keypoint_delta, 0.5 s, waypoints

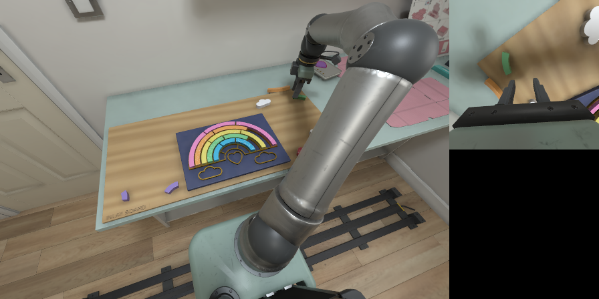R 286 460 607, 0 100 0, -19 0 -98, 38. Base. Head -17 55. Camera 1333, 0 82 57, 100 0 0

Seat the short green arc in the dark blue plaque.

R544510535502501501499501501 B500500500 E499500
